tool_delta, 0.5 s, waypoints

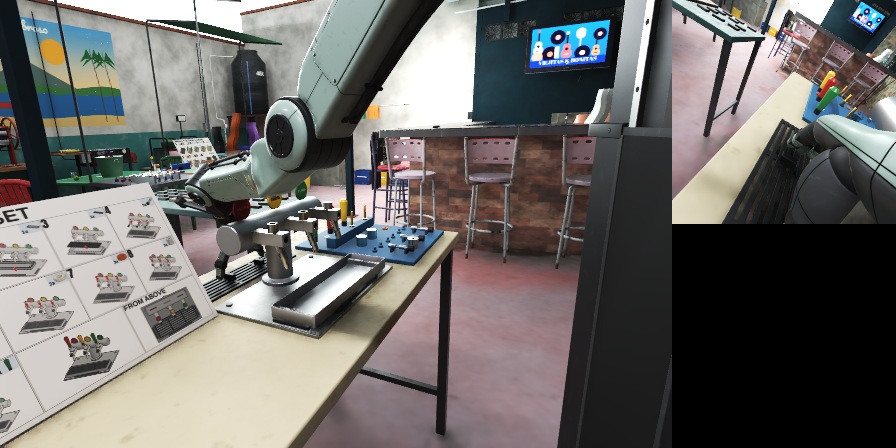R -246 338 935, -9 99 8, 48 -3 88, 115, tips 20 -24 141, 27 136 145, 5 137 144, -16 137 139. Base. Camera 1149, -1 25 97, 100 4 0

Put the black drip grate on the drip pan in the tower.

R499500507t500500500i500502498m500499500r500501500 B500500500
